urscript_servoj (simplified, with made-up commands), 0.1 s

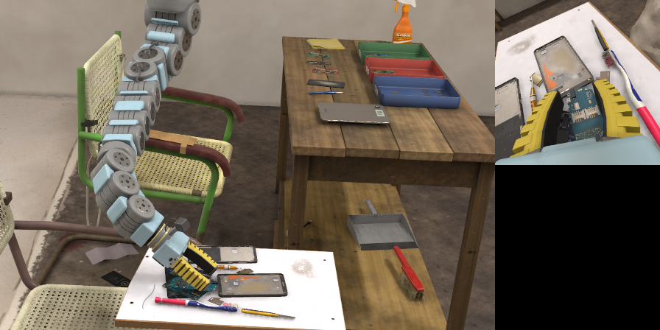R joints 19 24 -8 1 50 -26 86, 829 169 29, 14 79 -59, 98 -18 -1, 48. Torso joints 6. Base. Camera 2272 261 962, -91 -1 -41, -3 100 4
servoj([0.3304, 0.4274, -0.1453, 0.0208, 0.8723, -0.4489, 1.5045])
rq_move(121)
set_torso([0.006])
set_base([0.000, 0.000, 0.0000])

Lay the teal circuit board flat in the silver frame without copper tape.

servoj([0.2593, 0.4313, -0.1094, 0.0099, 0.8926, -0.4398, 1.4715])
rq_move(123)
set_base([0.000, 0.000, -0.0003])
